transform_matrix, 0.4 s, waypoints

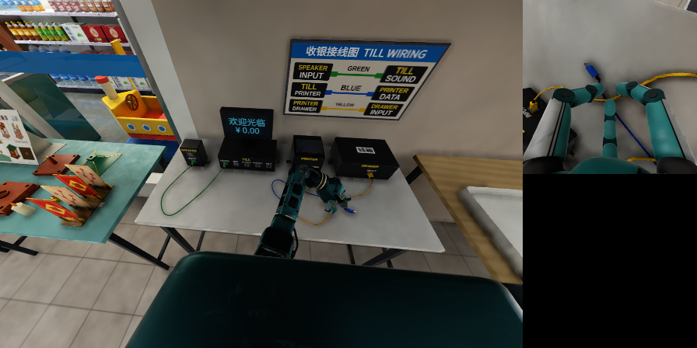R -241 -469 856, -51 5 -86, 85 -10 -51, 22, tips 0 -19 153, 17 10 152, -17 10 153. Base. Head -85 50. Camera 36 -77 1488, 6 -64 -77, -100 -9 0
matrix: 0.114 0.852 -0.510 -0.241 0.993 -0.101 0.052 -0.469 -0.007 -0.513 -0.858 0.856; gripper: 0.022; thumb: 0.000 -0.019 0.153; index: 0.017 0.010 0.152; middle: -0.017 0.010 0.153
base: 0.000 0.000 0.000
head: -1.483 0.871

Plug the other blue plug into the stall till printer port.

matrix: 0.027 0.649 -0.760 -0.251 1.000 -0.018 0.019 -0.488 -0.001 -0.760 -0.650 0.869; gripper: 0.023; index: 0.017 0.010 0.153
head: -1.482 0.871
